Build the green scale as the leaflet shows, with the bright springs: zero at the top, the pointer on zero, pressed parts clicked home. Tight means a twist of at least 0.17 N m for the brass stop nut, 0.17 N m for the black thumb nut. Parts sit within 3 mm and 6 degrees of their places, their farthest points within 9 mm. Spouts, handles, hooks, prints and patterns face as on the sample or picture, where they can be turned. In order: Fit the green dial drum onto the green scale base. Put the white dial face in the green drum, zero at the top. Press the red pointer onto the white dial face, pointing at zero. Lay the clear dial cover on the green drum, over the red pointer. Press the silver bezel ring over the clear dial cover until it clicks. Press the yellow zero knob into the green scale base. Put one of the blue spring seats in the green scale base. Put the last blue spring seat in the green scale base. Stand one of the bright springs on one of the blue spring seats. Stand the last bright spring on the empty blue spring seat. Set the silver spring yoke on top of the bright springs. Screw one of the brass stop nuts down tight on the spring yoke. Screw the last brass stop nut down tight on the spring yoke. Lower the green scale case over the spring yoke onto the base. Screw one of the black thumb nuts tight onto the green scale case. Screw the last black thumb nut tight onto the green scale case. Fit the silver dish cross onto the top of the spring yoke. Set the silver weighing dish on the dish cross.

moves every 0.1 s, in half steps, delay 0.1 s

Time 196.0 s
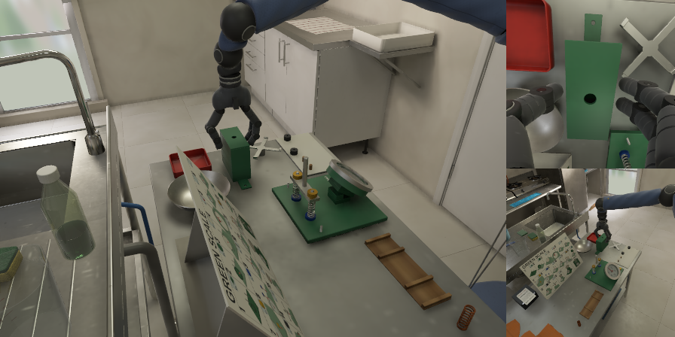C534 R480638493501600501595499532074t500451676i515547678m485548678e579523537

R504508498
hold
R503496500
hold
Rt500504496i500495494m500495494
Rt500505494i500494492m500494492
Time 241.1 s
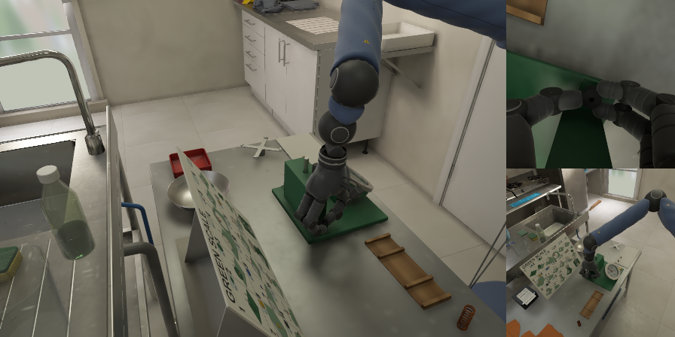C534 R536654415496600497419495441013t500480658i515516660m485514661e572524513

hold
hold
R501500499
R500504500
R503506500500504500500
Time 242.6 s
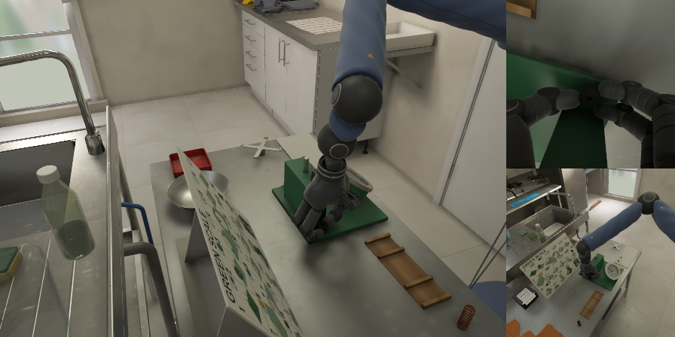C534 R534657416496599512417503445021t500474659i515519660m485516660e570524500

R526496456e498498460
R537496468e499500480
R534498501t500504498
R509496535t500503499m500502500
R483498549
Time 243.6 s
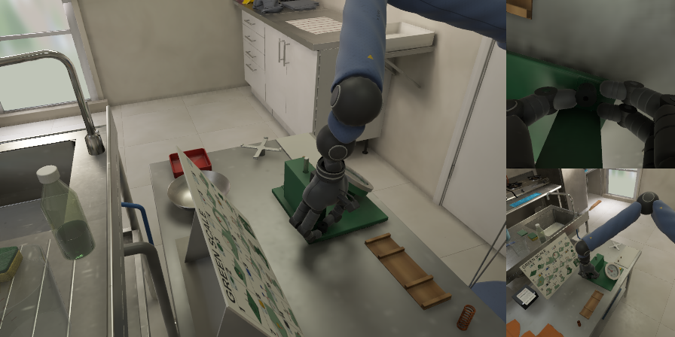C534 R537656413496599512417503445023t500474660i515520660m485519660e570523497

R533500500t500505498
R507498534m500501500
R481498548t500501500e502502537
R470498530t500499500m500494499
R471496496i500499500
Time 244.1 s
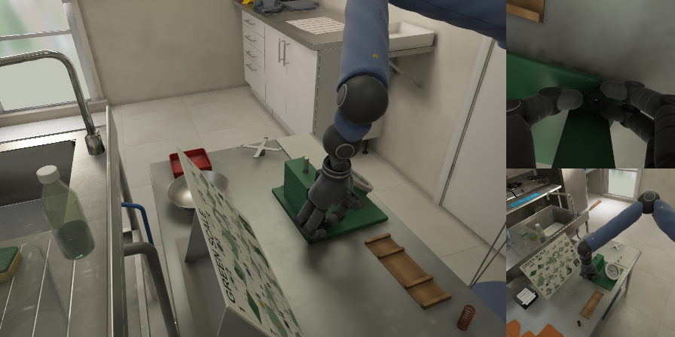C534 R536656417496599512417503444020t500479658i515522661m485521660e570523501

R497498468m500499500
R524498452t500501500
R538498467t500505499
R534498498t500506499e500498506
R507496534t500502500e503496530
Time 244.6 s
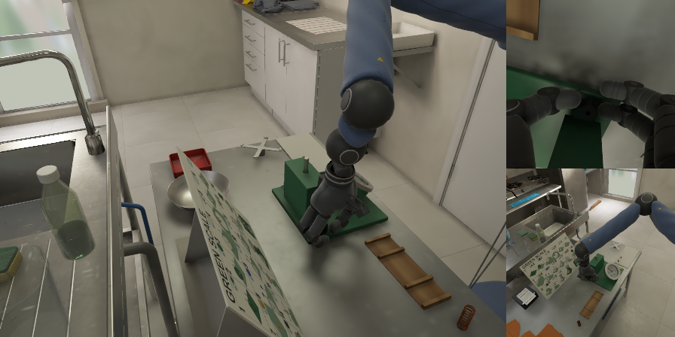C534 R539657411496599512417503445021t500477659i515520660m485521661e570524496

R481498548e502504537
R468500530t500499500m500493498e498510517
R471496496
R497498468m500499500
R524498452
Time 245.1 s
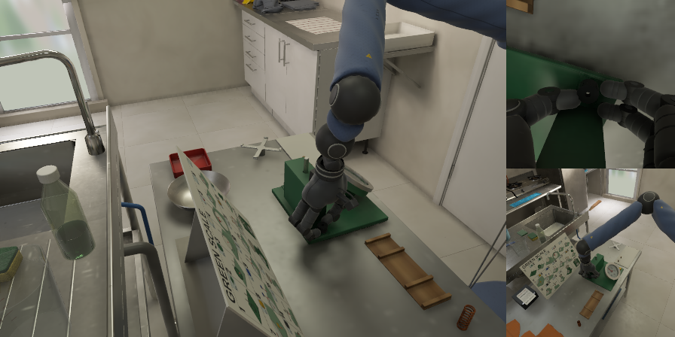C534 R535657416496599512417504445023t500474660i515520660m485520660e570524499

R538498467t500505499
R534498498t500506498e502496507
R507496534t500502499
R481496548
R468498530t500499500m500493498
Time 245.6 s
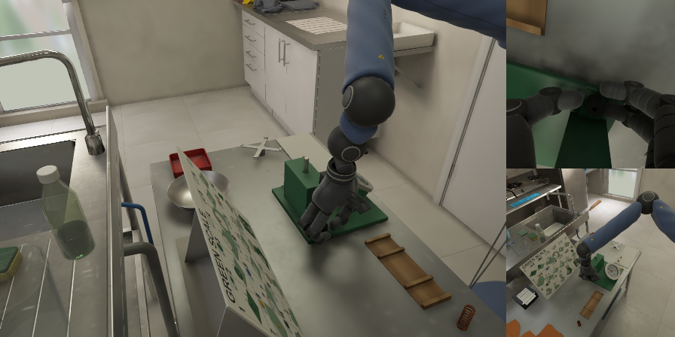C534 R539656415496599512417503444021t500479658i515520660m485525662e570523499

R471498496m500495498
R497500468m500499499
R523498451e496502459
R536498466t500505499
R534498498
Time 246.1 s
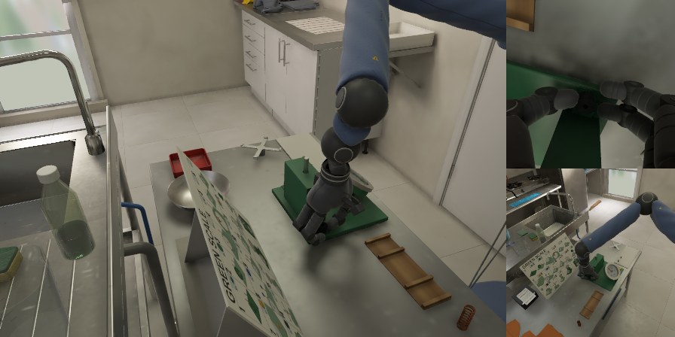C534 R537657412496599512417503444022t500475659i515520660m485520660e570524497

R507496534
R480496549
R468498530t500499500m500494499
R471498496m500496499e498504485
R498498466m500499500e497502465
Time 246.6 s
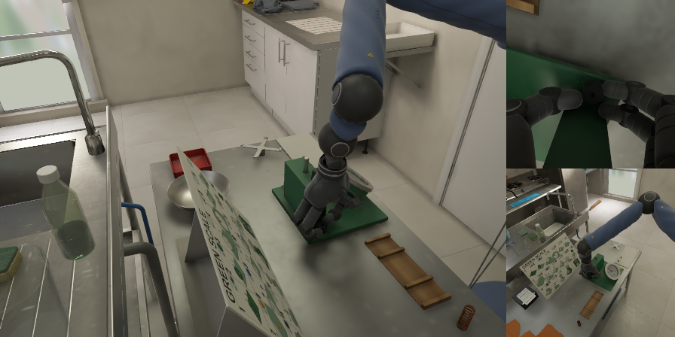C534 R534657417496599512417503444020t500477659i515520660m485520660e570524500

R524496452t500501500i500499500e497504462
R538498467t500505499e497504479
R534498498t500506498i500501500
R506496532t500502499i500501500
R484498548
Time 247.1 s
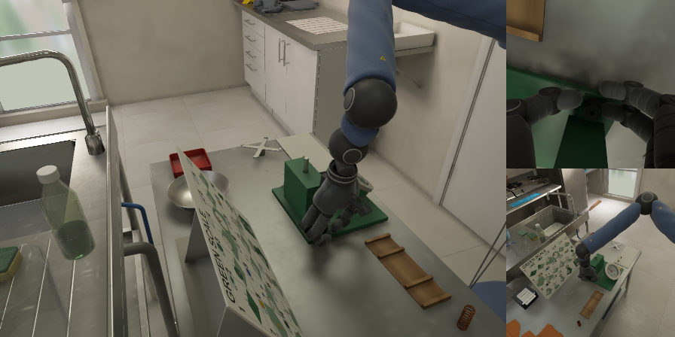C534 R539656414496599512417503444021t500479658i515520660m485526662e570523499

R483500525m500493498
R493498496i500497500
R501498487m500499499
hold
Rm500501500
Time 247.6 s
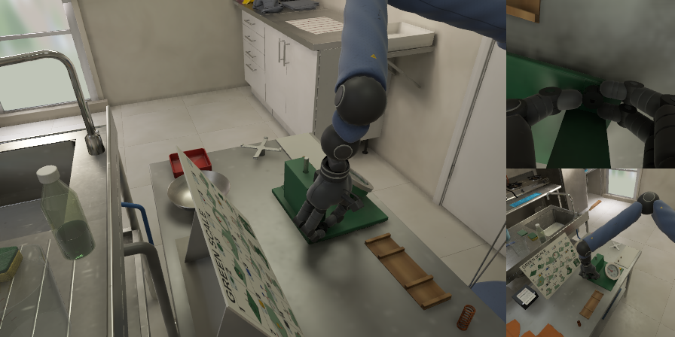C534 R537657416496599512417503445019t500479658i515520660m485520660e570524500

R501498499
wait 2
Rt500500501
hold
R503498497
hold
R501498499
hold
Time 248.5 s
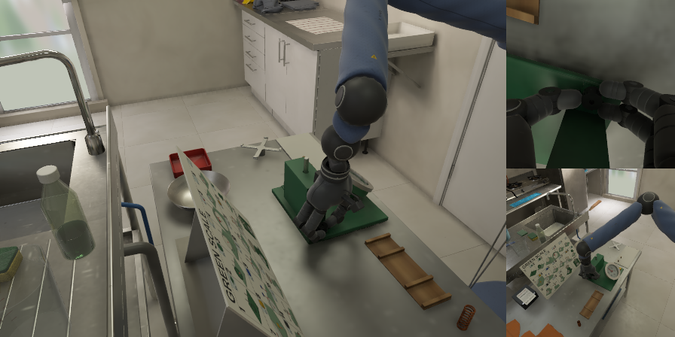C534 R537657416496599512417503445019t500478659i515520660m485520660e570524500

R494496500t500500499
R482496505e500502497
R487498494t500501499e498502487
R512498465e497504470
R532498462t500505498i500501500e497504470
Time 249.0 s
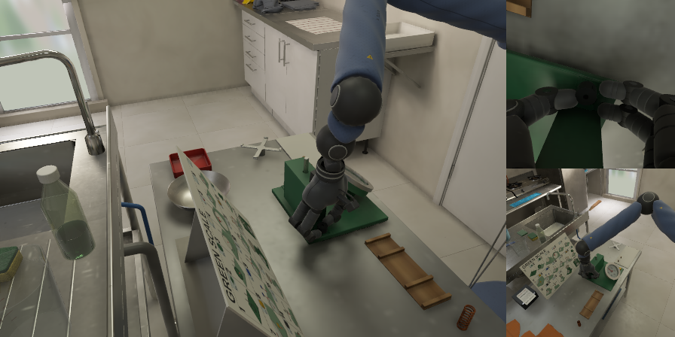C534 R536657414496599512417503445024t500473660i515520660m485520660e570524497

R537498482t500508497e500502494
R522496517
R491496546t500501500
R471498544t500499501m500495499
R467498513t500498501m500494498
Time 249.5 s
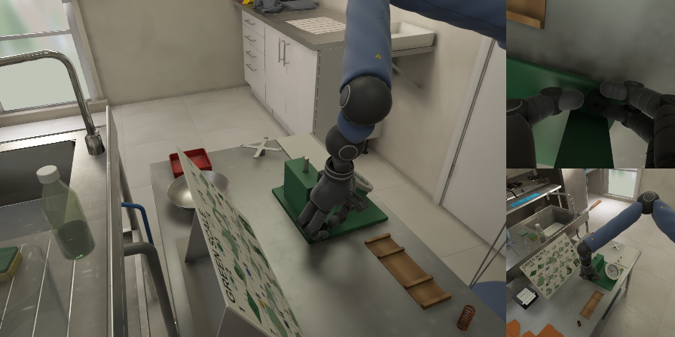C534 R537657417496599512417503444020t500480658i515522661m485522660e570524502

R483498480
R512498454i500498500m500499500e496502459
R533498457t500503499i500499500
R539498481t500506498m500501500
R522498517t500504499
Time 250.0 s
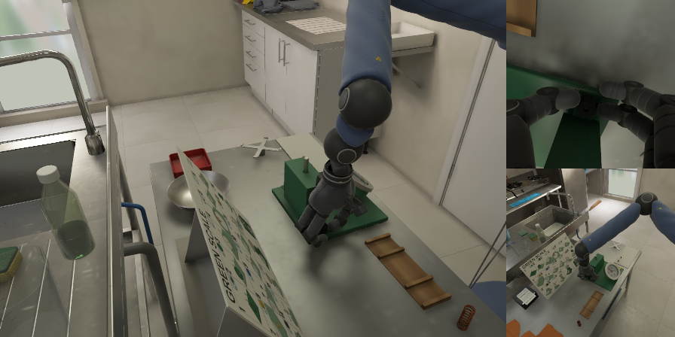C534 R539657411496599512417503445020t500478659i515520660m485521660e570524496

R491496546t500501500
R472498543m500495499
R468498512m500494499e499504499
R482500481
R510498456m500499500
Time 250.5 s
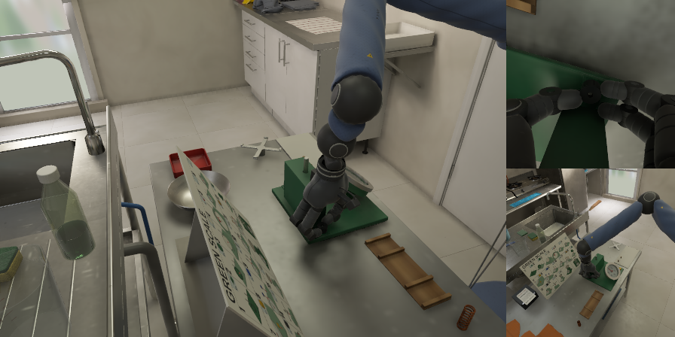C534 R534657417496599512417503444020t500477659i515520660m485520660e570524501

R533498457
R537498482t500506498m500501500
R522498517
R491496546e502500537
R472498543t500499500m500495499e501502528
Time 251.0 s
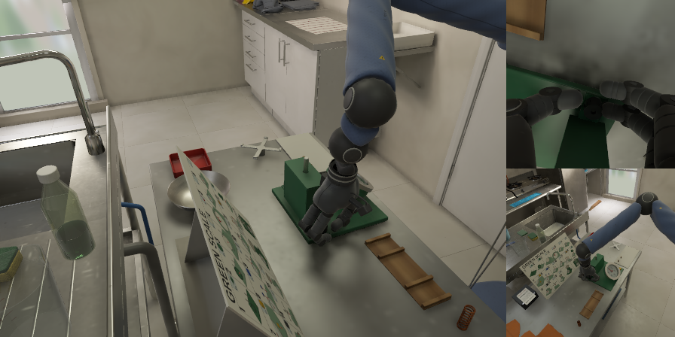C534 R539656414496599512417503444021t500479659i515520660m485525661e570524498

R467498513t500499500m500494498e499504501
R482500484
R512498457m500499500
R533498457t500504499m500501500
R539498481m500501500
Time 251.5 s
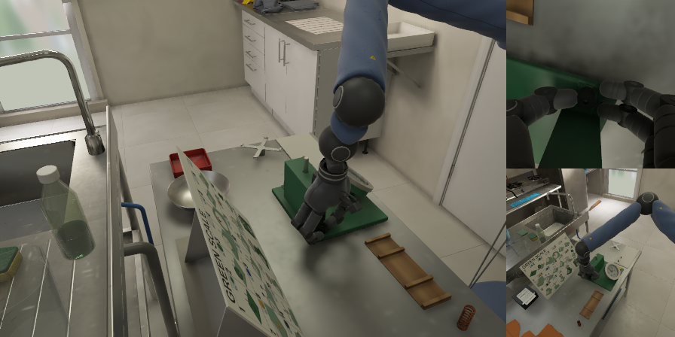C534 R537657413496599512417503445023t500474660i515520660m485519660e570524498

R522498517
R491496546m500499500e503498538
R472498543m500495499
R468498512t500499500m500493498
R481498483m500497499
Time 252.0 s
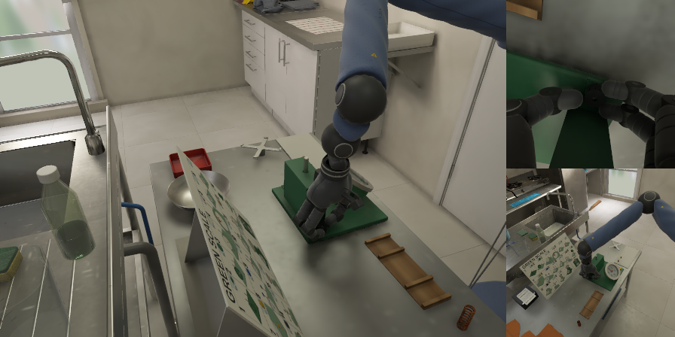C534 R535657417496599512417503444019t500479659i515521660m485520660e570523501

R510498456m500499500
R532498456t500503499m500501500
R539498481t500506498
R524498519t500504499e503496521
R491496546t500501500
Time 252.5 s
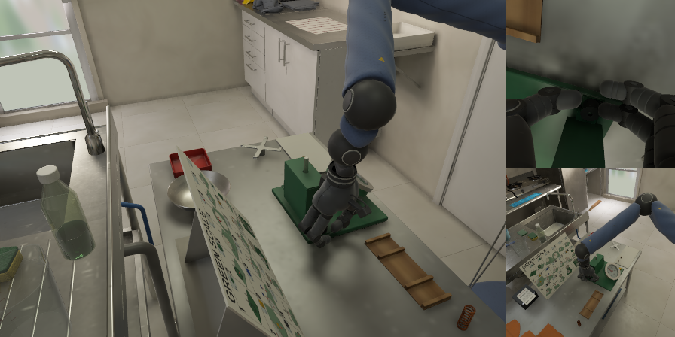C534 R540657413496599512417503444021t500479658i515520660m485525661e570523498

R472498543m500495499
R467498513m500493498
R482500481m500497499
R510498456m500499500
R532498456m500501500e497502468
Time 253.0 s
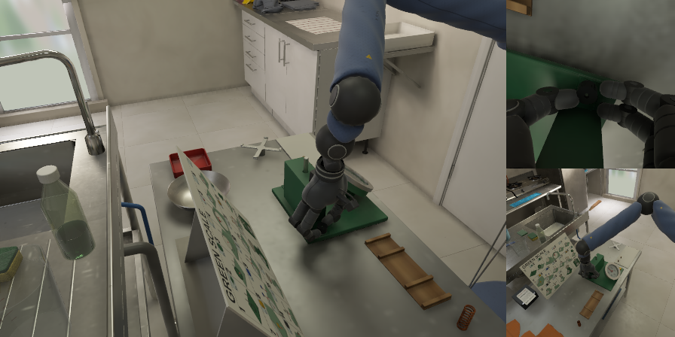C534 R535657416496599512417504445023t500474660i515520660m485519660e570524500

R539498481t500506498e500498492
R522498517e501500523
R491496546e502504540
R471498544t500499500m500495499e502504531
R468498512t500499500m500493498
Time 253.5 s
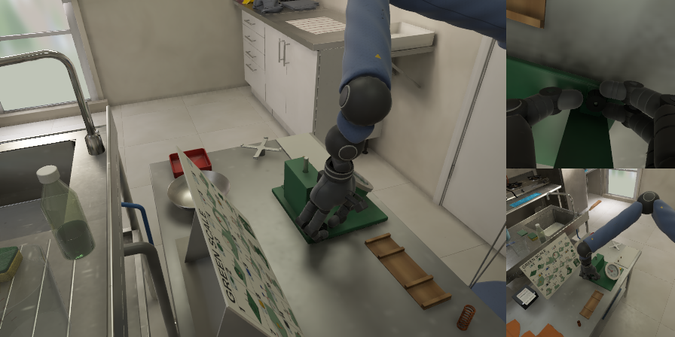C534 R538657416496599512417503444021t500479658i515521660m485524661e570523500

R479498484
R509498457m500499500
R532498459t500504499
R539496481t500506498m500501501
R522496517t500502499
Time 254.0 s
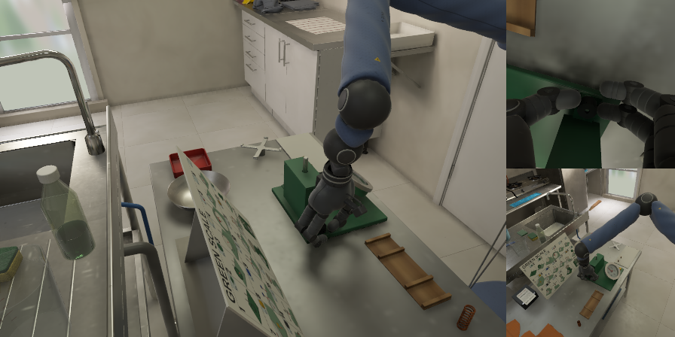C534 R539657411496599512417503445020t500478659i515520660m485521661e570524497

R492496544e502502540
R481500542m500495498e501502528
R488500511m500491497e499504501
R495498490m500494497
Rt500500501m500495498
